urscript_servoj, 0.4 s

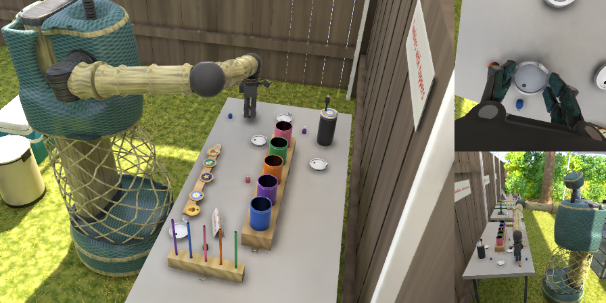R joints 100 -1 70 95 98 69 -101, 596 276 50, 0 0 -100, 25 -97 0, 65. Torso joints 561. Base. Camera 1066 -1313 1147, -27 73 -63, 94 34 -1
servoj([1.7453, -0.0220, 1.2222, 1.6635, 1.7173, 1.2096, -1.7666])
rq_move(106)
set_torso([0.561])
set_base([0.000, 0.000, 0.0000])

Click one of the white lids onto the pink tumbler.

servoj([1.8173, 0.0476, 1.2266, 1.6748, 1.7890, 1.2263, -1.3256])
rq_move(128)
set_base([0.000, 0.000, 0.0001])
